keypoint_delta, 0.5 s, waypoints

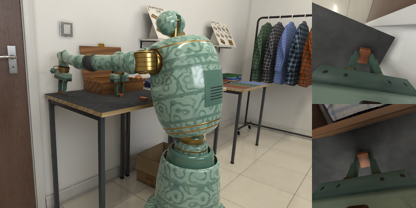R -216 276 1481, 1 100 0, 67 -1 74, 29. L -566 275 1472, -13 99 5, -81 -13 57, 30. Base. Camera 1094, 1 22 98, 100 -4 0

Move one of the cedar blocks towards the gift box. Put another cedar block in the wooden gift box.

R507456512501499503497499495 L526463487504500498497498503 B500500500
